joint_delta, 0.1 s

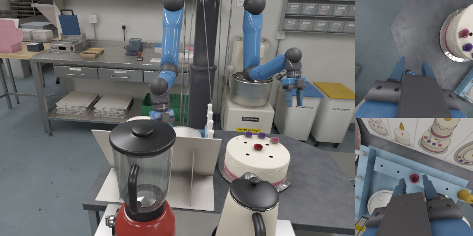R joints 10 19 84 9 -87 -29, 606 -273 105, 29 11 -95, 35 -94 0, 46. L joints 18 4 123 2 -106 -5, 477 340 211, 35 8 -93, 22 -98 0, 46. Torso joints 804. Base. Camera 1598 -309 696, -89 8 -44, 7 100 3

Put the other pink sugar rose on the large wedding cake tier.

R500498493499510500500 B500500500
